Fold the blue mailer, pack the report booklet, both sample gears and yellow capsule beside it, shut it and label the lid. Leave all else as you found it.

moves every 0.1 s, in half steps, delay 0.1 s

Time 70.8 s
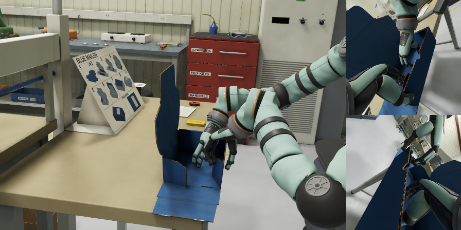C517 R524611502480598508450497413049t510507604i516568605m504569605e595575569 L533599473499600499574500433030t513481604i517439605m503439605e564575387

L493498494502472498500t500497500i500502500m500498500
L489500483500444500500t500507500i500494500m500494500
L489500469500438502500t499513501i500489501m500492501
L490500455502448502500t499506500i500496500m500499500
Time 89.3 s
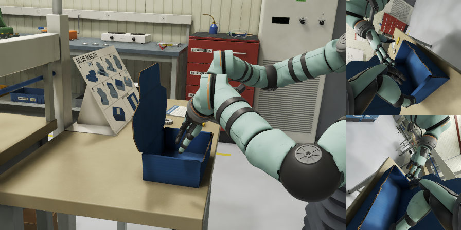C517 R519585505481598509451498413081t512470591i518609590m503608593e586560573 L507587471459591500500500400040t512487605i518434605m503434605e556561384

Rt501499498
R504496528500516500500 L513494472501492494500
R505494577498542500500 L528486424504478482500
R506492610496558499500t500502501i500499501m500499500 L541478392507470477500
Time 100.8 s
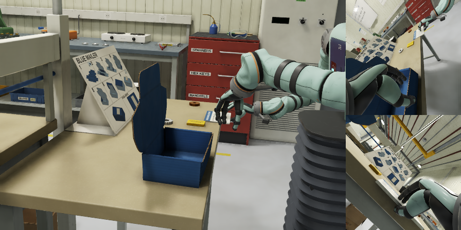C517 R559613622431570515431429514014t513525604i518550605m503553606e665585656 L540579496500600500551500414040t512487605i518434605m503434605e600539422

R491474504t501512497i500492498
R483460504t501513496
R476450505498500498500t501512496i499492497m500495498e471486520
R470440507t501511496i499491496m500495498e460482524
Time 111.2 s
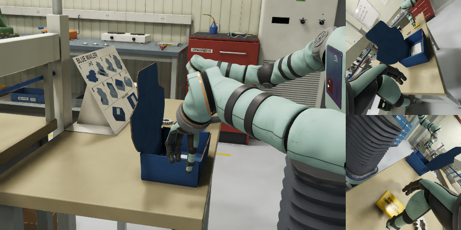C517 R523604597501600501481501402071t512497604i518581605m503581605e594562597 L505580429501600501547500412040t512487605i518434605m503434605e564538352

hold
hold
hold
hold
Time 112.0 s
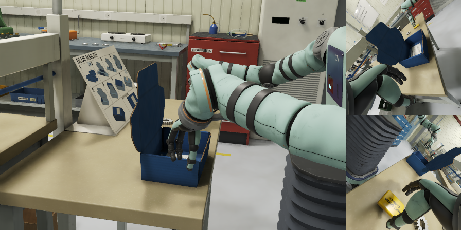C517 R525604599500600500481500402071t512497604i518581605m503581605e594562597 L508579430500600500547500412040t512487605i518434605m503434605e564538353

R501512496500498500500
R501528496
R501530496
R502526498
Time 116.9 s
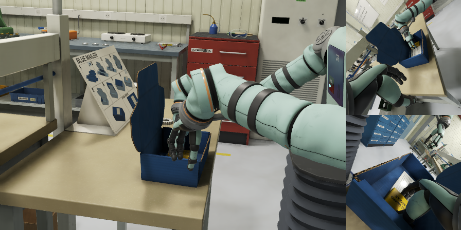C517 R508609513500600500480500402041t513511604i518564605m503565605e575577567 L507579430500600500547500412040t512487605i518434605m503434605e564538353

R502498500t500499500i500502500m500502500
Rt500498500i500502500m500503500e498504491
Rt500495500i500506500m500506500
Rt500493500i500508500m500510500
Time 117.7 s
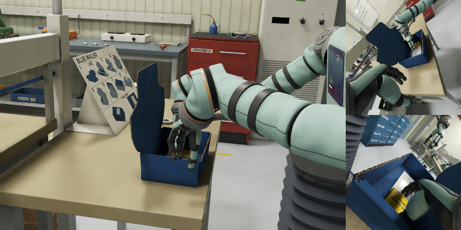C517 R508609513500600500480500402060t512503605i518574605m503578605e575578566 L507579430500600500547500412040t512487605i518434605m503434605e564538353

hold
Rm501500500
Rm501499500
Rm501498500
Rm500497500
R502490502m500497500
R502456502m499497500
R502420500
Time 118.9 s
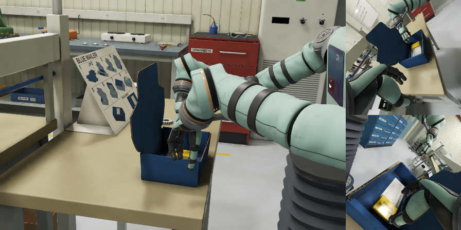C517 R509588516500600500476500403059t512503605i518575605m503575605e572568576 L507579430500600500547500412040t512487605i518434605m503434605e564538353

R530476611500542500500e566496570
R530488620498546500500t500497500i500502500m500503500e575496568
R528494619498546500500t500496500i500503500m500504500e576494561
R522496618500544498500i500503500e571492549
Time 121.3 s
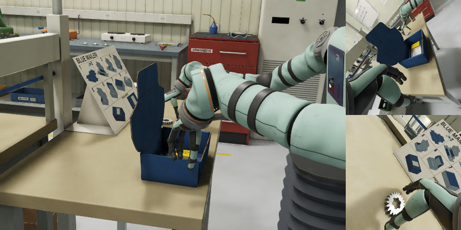C517 R496609599500600500401500486081t513493604i518586605m503586605e590570589 L507579430500600500547500412040t512487605i518434605m503434605e564538353

R502510500
hold
hold
Rt500503500i500498500m500497500
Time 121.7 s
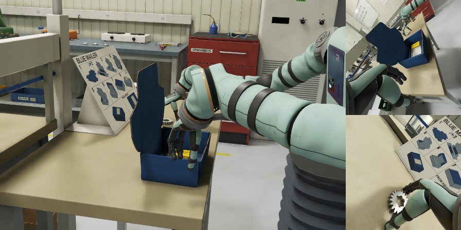C517 R496611599500600500401500486081t513493604i518586605m503586605e590570589 L507579430500600500547500412040t512487605i518434605m503434605e564538353

Rt500509500i500492500m500491500
Rt500512500i500489500m500488500
Rt500511500i500489500m500488500
Rt499511500i500489500m500488500
Rt499511500i500489500m500489500
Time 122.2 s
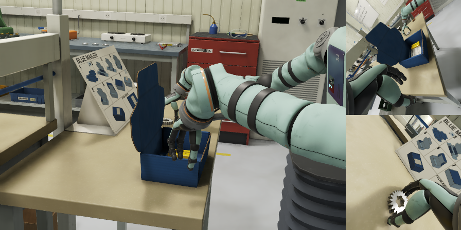C517 R496611599500600500401500486056t513505605i518574606m503573605e590570589 L507579430500600500547500412040t512487605i518434605m503434605e564538353

Rt500506500i500498500m500499500
Rt501515498i499493499m500499499
Rt502525496i499487499m500496499
Rt502526495i499484498m500493499
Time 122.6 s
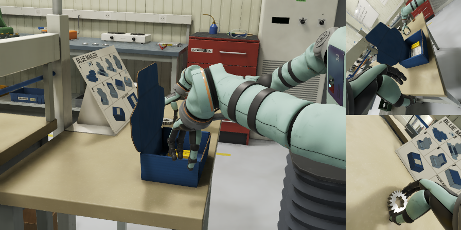C517 R496611599500600500401500486048t513510605i518571605m503570605e590570589 L507579430500600500547500412040t512487605i518434605m503434605e564538353

R502492498t502528494i500480497m501489498
R502472498i500479497
R502446500
R502420500m500490498
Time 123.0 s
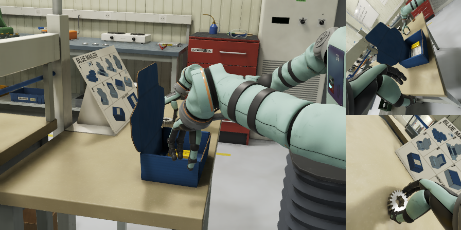C517 R496608599500600500401500486046t512511605i519570606m504569605e590568590 L507579430500600500547500412040t512487605i518434605m503434605e564538353

R502410498e489472514
R502438498
R502476500
Rt504528493i498481497
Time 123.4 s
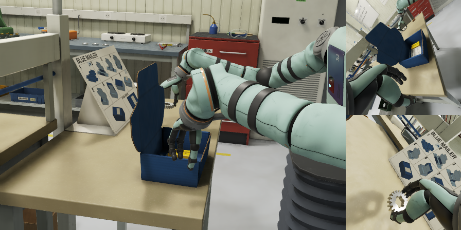C517 R496594599500600500401500486046t512511605i519570606m503568605e589565593 L508579430500600500547500412040t512487605i518434605m503434605e564538353

hold
R506494491
R527484453500502500500
R549474411500504500500
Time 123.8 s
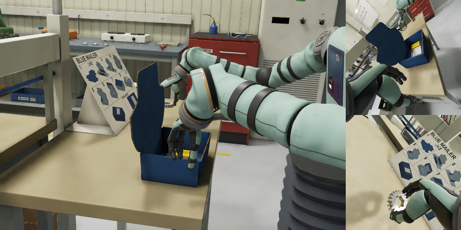C517 R497593597500600500401500486046t514511605i518570605m503568605e592566593 L507579430500600500547500412040t512487605i518434605m503434605e564538353

R557468392500504500500
R558468388498504498500
R558470388498504498500e515510499
R554472389
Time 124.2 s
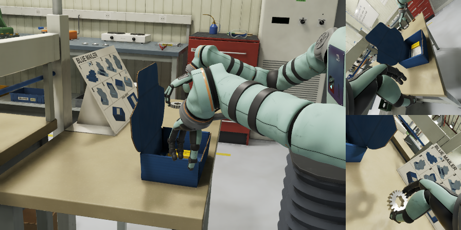C517 R509587574500600501401500490046t514511605i518570605m503568605e599568595 L508579430500600500547500412040t512487605i518434605m503434605e564538353

R542476387498502500500
R527480381498504500500t501528493
R505488378498504498500e434512456
R485496376498504498500e420516439
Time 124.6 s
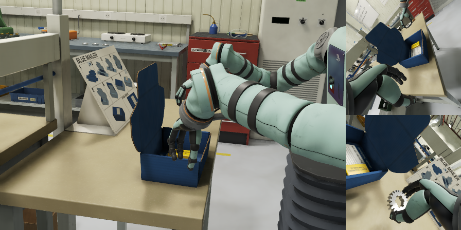C517 R516583548499600501400500493046t514511605i518570605m503568605e591570590 L508579430500600500547500412040t512487605i518434605m503434605e564538353

R478498374498504500500e418514428
R477498376e422510421
R479498378498502502500e427506414
R479498378500504502500e435502407
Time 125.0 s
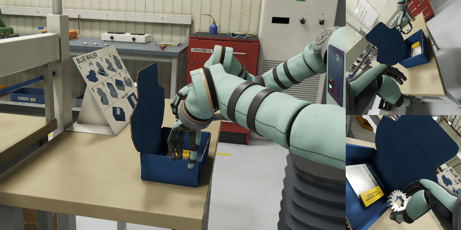C517 R511584521500600500400500495046t513511604i518570605m503568605e573572572 L507579430500600500547500412040t512487605i518434605m503434605e564538353

R479498378500504502500
R478502380
R481516395498502500500
R482534416
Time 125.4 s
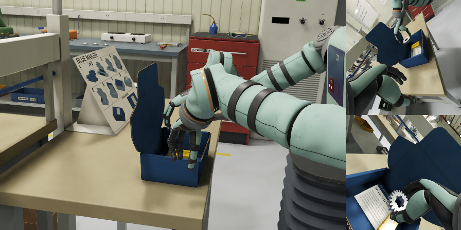C517 R505585494500600501400500498046t513511604i518570605m503568605e562571551 L507579430500600500547500412040t512487605i518434605m503434605e564538353

R488558454498502502500
R494572490
R499570506
R501562506e512512511
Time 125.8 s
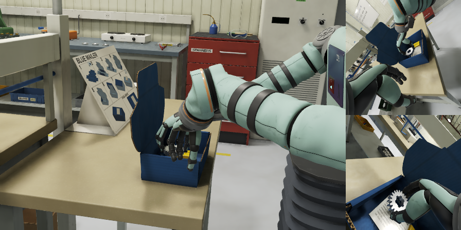C517 R503599485500600500400500499046t513511604i518570605m503568605e564574547 L507579430500600500547500412040t512487605i518434605m503434605e564538353

R502548502
R502534502t500521496i499485498m501493499
R503518503t500507500i500495500m500498500
Rt500499500i500501500m500501500
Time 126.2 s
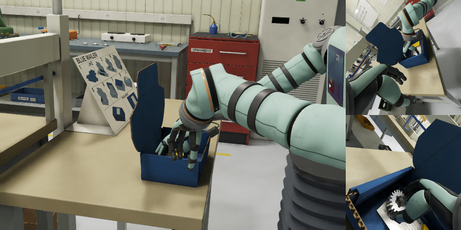C517 R502609485500600500400500499046t513510604i518570605m503568605e566576548 L507579430500600500547500412040t512487605i518434605m503434605e564538353

Ri500501500m500501500
Rt501499500i500502500m500502500
Rt500498500i500502500m500502500
Rt500494500i500506500m500506500
Rt500489500i500510500m500512500
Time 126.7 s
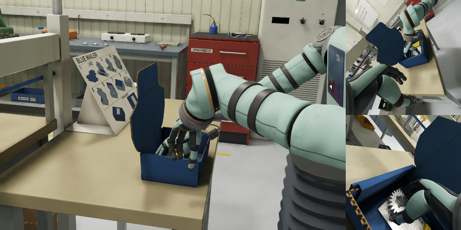C517 R503609485500600500400500499052t513507605i518573606m503570605e566576548 L507579430500600500547500412040t512487605i518434605m503434605e564538353

Rt500492500i500507500m501513500
Ri500502500m501511500
Ri500498500m501507499
Rt500501500m500499500
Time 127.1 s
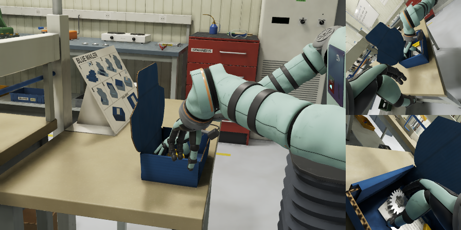C517 R503609485500600500400500499071t513499605i518580606m503584605e566576548 L507579430500600500547500412040t512487605i518434605m503434605e564538353

Rm500496500
Rm500494501
Rm500496500
hold
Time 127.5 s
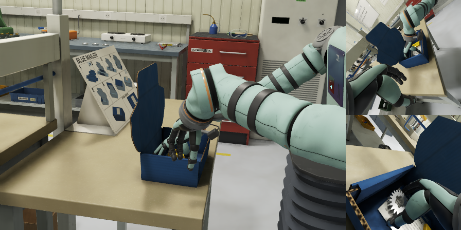C517 R503609485500600500400500499068t513500605i518579606m504581605e566576548 L507579430500600500547500412040t512487605i518434605m503434605e564538353

Rm500498500
R502490500
R502456500
R502420502
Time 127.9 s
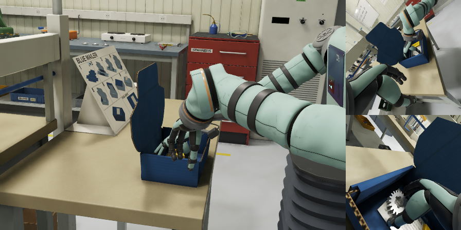C517 R503605485500600500400500499067t513500605i518579606m504579605e565575548 L507579430500600500547500412040t512487605i518434605m503434605e564538353

R503404507m500501500
R506406518502502500500e479472501
R515430553504506499500
R523458589505510497500
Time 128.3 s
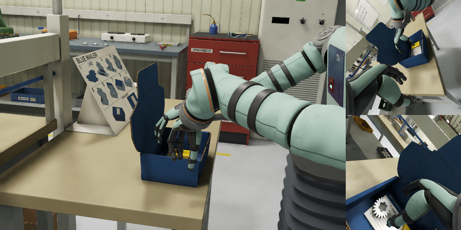C517 R504587491500600501400500501067t513500605i518579606m504579605e562571550 L507579430500600500547500412040t512487605i518434605m503434605e564538353

R526478613507510497500
R526490619507512497500
R528494619507512497500
R528496619509512496500
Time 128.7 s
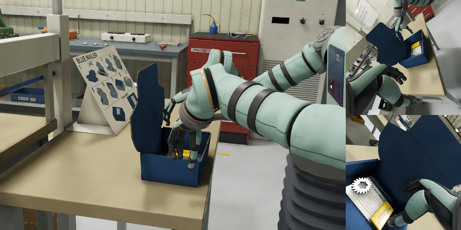C517 R509584516501600504400501509067t513500605i518579606m504579605e571573566 L507579430500600500547500412040t512487605i518434605m503434605e564538353

R528496619509512496500
R528494619507514495500
R528494619507514497500
R528496621507512497500t500498500i500502500m500502500
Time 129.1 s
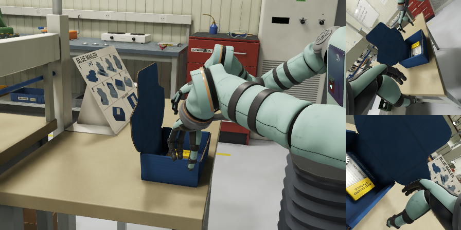C517 R515583541504599509402502519067t513500605i518579606m504579605e582572582 L507579430500600500547500412040t512487605i518434605m503434605e564538353

R524502620507512495500
R518506619509512498500
R514510620509512498500
R512514618507512497500
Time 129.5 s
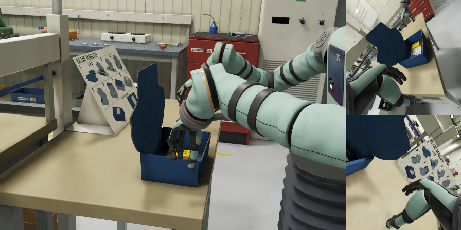C517 R519584568507599514404503527071t513498605i518581606m504581605e596568594 L507579430500600500547500412040t512487605i518434605m503434605e564538353

R510516617507512497500
R510514619509512498500
R510514619509512498500
R510514617508512500500e532492513
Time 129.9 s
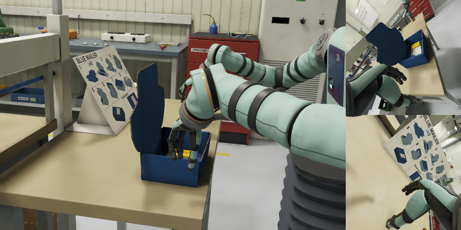C517 R521588595511598518407503536071t513498605i518581606m504581605e606564600 L507579430500600500547500412040t512487605i518434605m503434605e564539353

R510514617508512500500
R511516615506512499500
R511516615506512499500
R510514617509512498500
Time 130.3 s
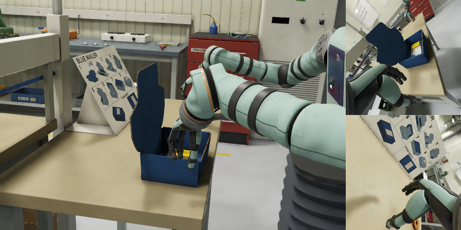C517 R523592621513597521410503544071t513498605i518581606m504581605e611562602 L507579430500600500547500412040t512487605i518434605m503434605e564539353

R510514617509512498500
R509514615508512500500t500498500i500502500m500502500
R509516615508512500500
R509516615508512500500
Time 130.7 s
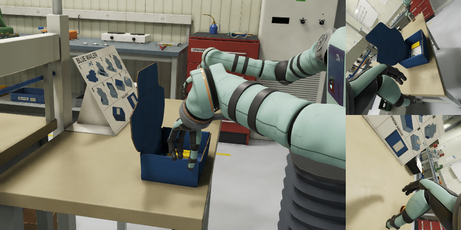C517 R525596647517595524415502553074t513496605i518583606m504583605e608558603 L507579430500600500547500412040t512487605i518434605m503434605e564539353

R507516612508512500500
R505520602507510497500
R505534567506506499500
R503544533506504501500
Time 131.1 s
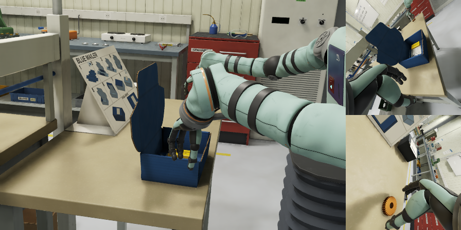C517 R526602669520594526419501559075t513496605i518583606m504583605e596554601 L507579430500600500547500412040t512487605i518434605m503434605e564538353

R502530511
hold
hold
hold
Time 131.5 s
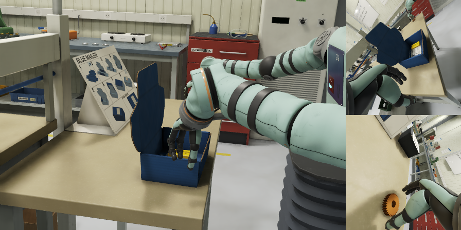C517 R526606671520594528420500559075t513496605i518583606m504583605e594555600 L508579430500600500547500412040t512487605i518434605m503434605e564538353

hold
hold
R498496498
R499496496
hold
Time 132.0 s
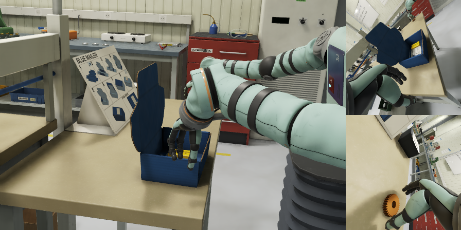C517 R526606671520594528419500559075t513496605i518583606m504583605e593555600 L507579430500600500547500412040t512487605i518434605m503434605e564538353

hold
hold
R505498497500476500500
R507500497500452500500
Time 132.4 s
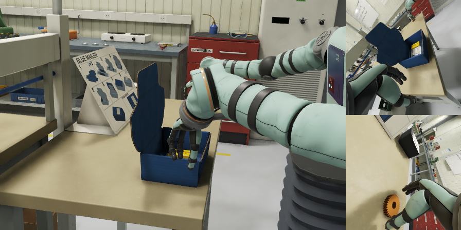C517 R526606670518594529415500553075t513496605i518583606m504583605e595555600 L507579430500600500547500412040t512487605i518434605m503434605e564538353

R509504498500446500500
R509508498500450500500
R504514499500468502500
R502518498t500502500i500498500m500497500
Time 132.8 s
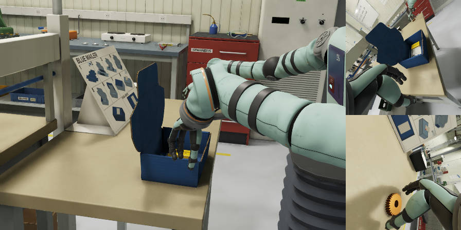C517 R527609671507594534402500522075t513496605i518583606m504583605e596556601 L508579430500600500547500412040t512487605i518434605m503434605e564538353

R501510496500498500500t500508500i500493500m500492500
R501502496t500511500i500489500m500488500
Rt500511500i500489500m500488500
Rt500510500i500489500m500488500
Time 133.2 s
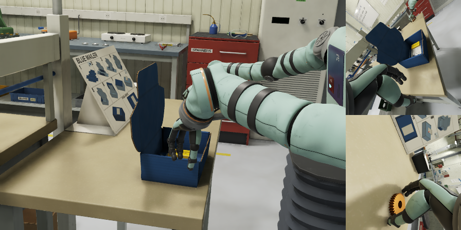C517 R526611670507594534402499521056t513505605i518575606m504572605e595556600 L507579430500600500547500412040t512487605i518434605m503434605e564538353

Rt500510500i500489500m500489500
Rt500497500i500489500m500495500
Rt500502500i500499500m500499500
Rt500513498i500496499m500496498
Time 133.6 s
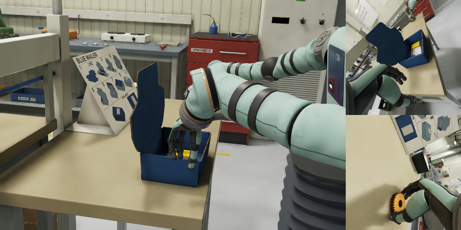C517 R526611670506594534402499521046t513508605i517567606m503566606e595556600 L507579430500600500547500412040t512487605i518434605m503434605e564539353

Rt501525496i500489498m500493498
R504496499t502526494i500485497m500491497
R504474499t502526494i500481497m500486497
R502446498i500480496m501485496
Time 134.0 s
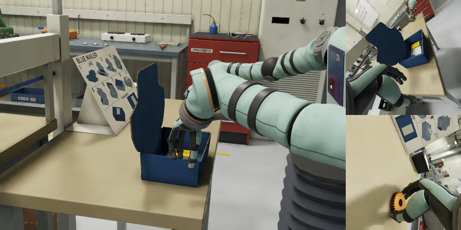C517 R527609670507594534402500521041t514513604i518567605m503566605e597556601 L507579431500600500547500412040t512487605i518434605m503434605e564539353

R502418498
R503408497t501527493i499482496m501487497
R503436497
hold
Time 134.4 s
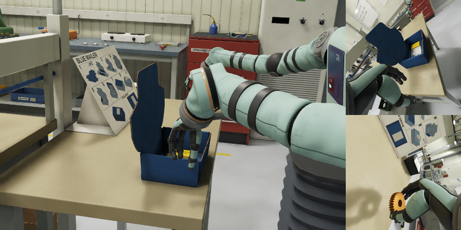C517 R527594670507594534402500521041t514511605i518565605m504564605e601551604 L508579430500600500547500412040t512487605i518434605m503434605e564538353

hold
R500496498
R500494490
R496490446500494500500
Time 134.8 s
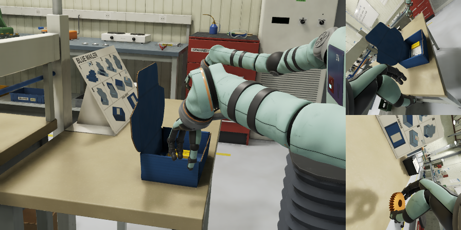C517 R526594670507594533402500521041t514511605i517565605m504564605e602551605 L507579431500600500547500412040t512487605i518434605m503434605e564538353

R492488400500486500500
R491488377500484500500
R490490373498484500500
R488492374498482500500
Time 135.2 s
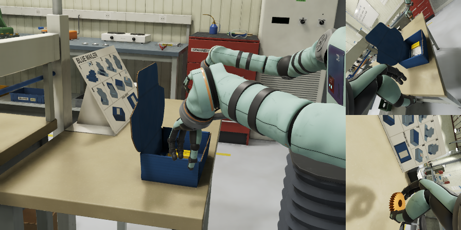C517 R524592645504594535401500510041t514511605i517565605m503564606e614555606 L508579430500600500547500412040t512487605i518434605m503434605e564538353

R487492376498482500500
R487490376498484500500t500528493i500484497
R488490374498484502500
R488490374498482502500
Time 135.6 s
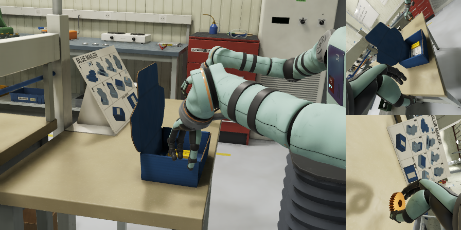C517 R520591618499594535400500498041t513511605i518565605m504564606e617557605 L507579430500600500547500412040t512487605i518434605m503434605e564538353

R487488376498482500500
R488490374498482500500
R488490374498482500500
R487490376498484500500
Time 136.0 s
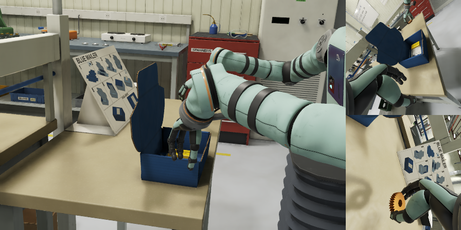C517 R517589591495594534401500484041t513511605i518565605m504564606e611561603 L507579430500600500547500412040t512487605i518434605m503434605e564538353

R487490376498484500500
R487488376498482500500e440530466
R487488376500482500500
R487488376500484500500
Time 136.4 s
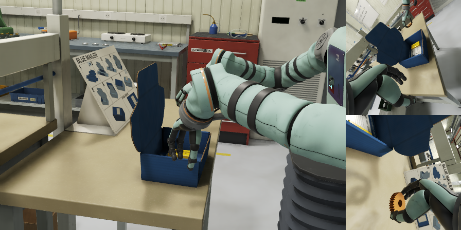C517 R514588564491594534404500472041t513511605i518565605m504564606e599567596 L507579430500600500547500412040t512487605i518434605m503434605e564538353

R489488377498484500500
R489490377498482502500
R489490378500482502500
R489490378498484500500
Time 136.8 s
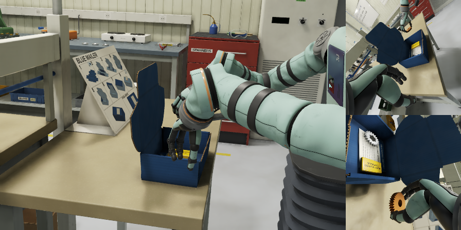C517 R511587536486594532408500460041t513511605i518565605m504564606e583570584 L507579430500600500547500412040t512487605i518434605m503434605e564538353

R489488378498484500500
R489488378500484500500
R490492383500484500500
R490510399498484502500
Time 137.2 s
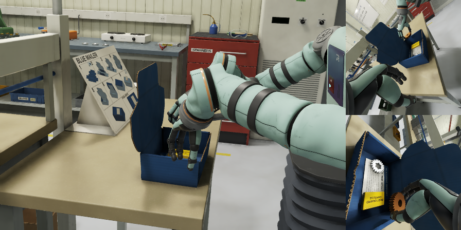C517 R508585509483594531414501450041t513511605i518565605m504564606e569571567 L507579430500600500547500412040t512487605i518434605m503434605e564538353

R489532422498488502500
R493556457
R496570489
R499570504
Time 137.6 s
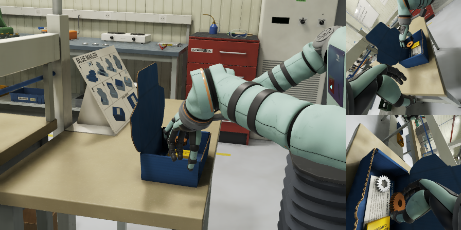C517 R505597498482594529416501445041t513511605i518565605m504564606e569575560 L507579430500600500547500412040t512487605i518434605m503434605e564538353

R501560506
R503546505
R503532503t501521496i499487498m500490497
R503516503t500507499i499496499m500497499
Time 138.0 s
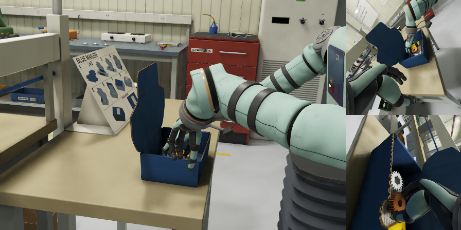C517 R505608498481594529416500445041t513511605i518565605m503564606e572578560 L507579430500600500547500412040t512487605i518434605m503434605e564538353

Rt500499500i500501500m500501500
Rt500499500
R502500502t500499500i501502500m500502500
Rt500499500i500503500m500503500
Rt500496500i500507501m500507500
